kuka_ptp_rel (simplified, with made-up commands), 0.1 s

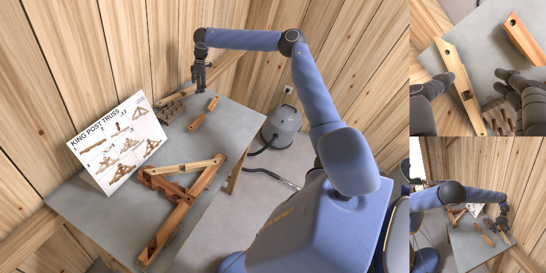R joints 120 36 -135 71 -71 28 -29, 935 -469 93, 5 -2 -100, -87 49 -5, 76, tips 0 -56 177, 15 42 178, -15 43 178. Torso joints 647. Base. Camera 192 523 1024, 36 -56 -74, -78 -62 10

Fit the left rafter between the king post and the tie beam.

PTP_REL {A1 0.04, A2 0.03, A3 0.16, A4 0.40, A5 0.35, A6 -0.48, A7 -0.20}
GRIP(64.0)
SET_thumb({thumb_x 0.0, thumb_y 2.7, thumb_z 0.0})
SET_index({index_x 0.0, index_y -3.4, index_z 0.0})
SET_middle({middle_x 0.0, middle_y 1.4, middle_z 0.0})
